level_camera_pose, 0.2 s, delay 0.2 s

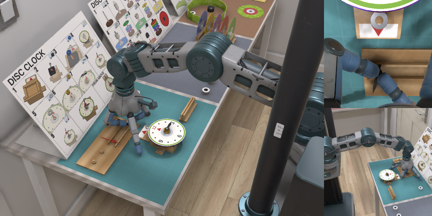R -118 919 903, 0 100 0, -94 0 -34, 4, tips 0 -11 128, 124 0 138, 0 12 128, -124 0 138. Base. Camera 920, 0 68 73, 100 1 0
R470730476500600500406500466004t500500500i500500500m500500500r500500500 B500500500

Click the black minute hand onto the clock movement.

R470730476500600500406500466003t500501499i496500504m500498497r504500504
